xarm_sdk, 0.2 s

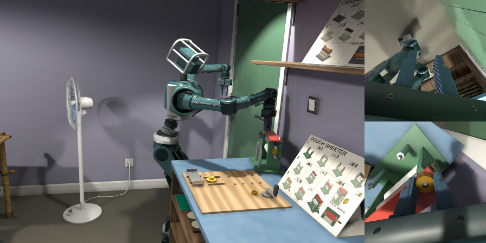R 541 -263 210, -1 0 -100, 51 86 0, 25. L 329 357 319, -1 0 -100, 86 -52 -1, 27. Base. Camera 129 -1989 630, -5 97 -23, 100 6 4
right.set_servo_cartesian([541.1, -263.0, 209.8, -179.9, -0.4, 149.4])
right.set_gripper_position(195)
left.set_servo_cartesian([329.2, 357.4, 318.5, -179.6, 0.0, 58.8])
left.set_gripper_position(205)
base.move(0.0, 0.0, 0.0)

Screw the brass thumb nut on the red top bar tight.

right.set_servo_cartesian([540.6, -263.9, 210.9, -179.6, 0.2, 120.4])
right.set_gripper_position(89)
left.set_servo_cartesian([328.6, 357.6, 318.6, -179.7, 0.0, 58.8])
base.move(-0.2, 0.0, 0.0)
